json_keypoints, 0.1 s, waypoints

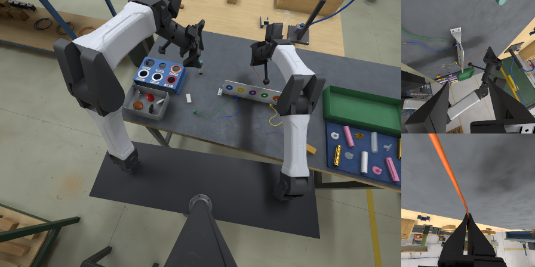R 694 -165 58, 63 27 -73, -39 92 0, 3. L 500 93 239, 20 -77 -60, 96 4 27, 75. Camera 9 9 680, 36 6 -93, 16 -99 0
{"right": {"points": [618.0, -197.0, 145.6, 698.1, -175.6, 58.2, 689.3, -154.6, 58.2]}, "left": {"points": [475.5, 185.4, 311.0, 545.2, 94.4, 251.7, 453.8, 90.9, 225.8]}}

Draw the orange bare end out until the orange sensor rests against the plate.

{"right": {"points": [618.1, -195.7, 144.6, 697.5, -174.4, 56.6, 690.1, -155.9, 56.7]}, "left": {"points": [474.5, 184.3, 311.1, 544.4, 93.7, 251.4, 453.0, 89.8, 225.7]}}
